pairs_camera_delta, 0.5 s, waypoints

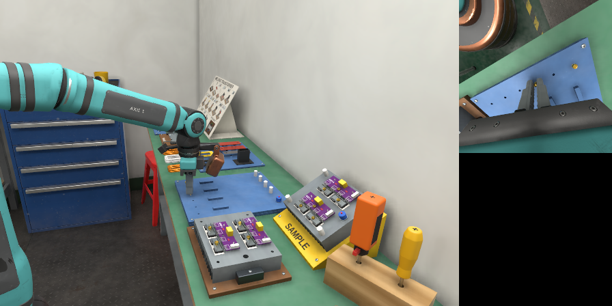R -129 118 1020, -3 93 36, -4 -36 93, 8. Base. Camera 497, 3 -93 -36

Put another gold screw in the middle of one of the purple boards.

position x=+109 y=+6 z=-155 rotation rx=+0.4 ry=-8.3 rz=-3.2 grip=-8 | base forward=+0 left=+0 turn_left=+0.0
